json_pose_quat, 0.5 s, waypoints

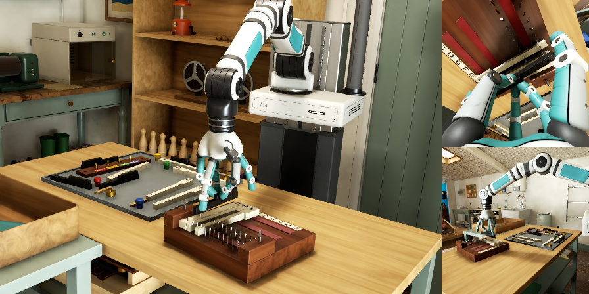R 754 95 923, -1 1 -100, -21 -98 -1, 7, tips 0 -11 145, 89 -29 145, 6 9 145, -6 9 145, -89 -29 145. Base. Camera 1815 628 1358, -86 -43 -26, -46 89 5
{"arm": {"position": [0.754, 0.095, 0.923], "rotation": [0.006, -0.994, 0.106, 0.006], "gripper": 0.007, "thumb": [0.000, -0.011, 0.145], "index": [0.089, -0.029, 0.145], "middle": [0.006, 0.009, 0.145], "ring": [-0.006, 0.009, 0.145], "little": [-0.089, -0.029, 0.145]}, "base": [0.000, 0.000, 0.000]}

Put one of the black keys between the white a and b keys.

{"arm": {"position": [0.757, 0.099, 0.908], "rotation": [0.006, -0.990, 0.138, 0.002], "gripper": 0.011, "thumb": [0.000, 0.015, 0.126], "index": [0.090, -0.029, 0.145], "middle": [-0.005, -0.012, 0.128], "ring": [0.004, -0.012, 0.129]}}
